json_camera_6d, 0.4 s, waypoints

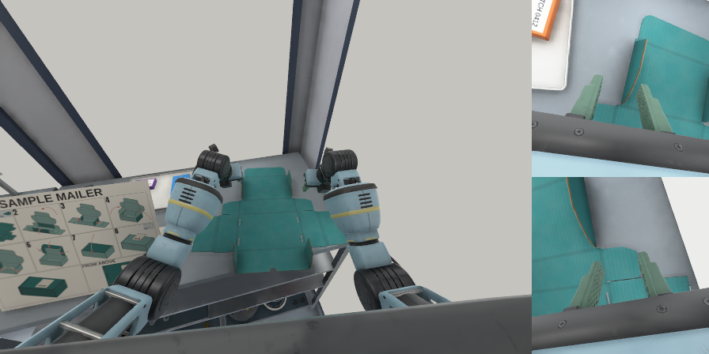R 173 43 706, -13 39 91, 99 1 14, 46. L -133 11 729, 6 22 97, 99 -16 -2, 46. Base. Head -5 42. Camera 598, 0 -74 -67
{"right": {"position": [0.173, 0.043, 0.706], "rotation": [-0.042, -0.920, 0.391, 0.990, 0.014, 0.139], "gripper": 0.046}, "left": {"position": [-0.133, 0.011, 0.729], "rotation": [-0.155, -0.961, 0.228, 0.986, -0.163, -0.020], "gripper": 0.046}, "base": [0.000, 0.000, 0.000], "head": [-0.085, 0.734]}

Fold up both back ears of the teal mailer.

{"right": {"position": [0.173, 0.043, 0.707], "rotation": [-0.041, -0.919, 0.392, 0.990, 0.014, 0.138], "gripper": 0.046}, "left": {"position": [-0.170, 0.063, 0.683], "rotation": [-0.127, -0.916, 0.381, 0.991, -0.134, 0.008], "gripper": 0.046}, "base": [0.000, 0.000, 0.000], "head": [-0.085, 0.734]}
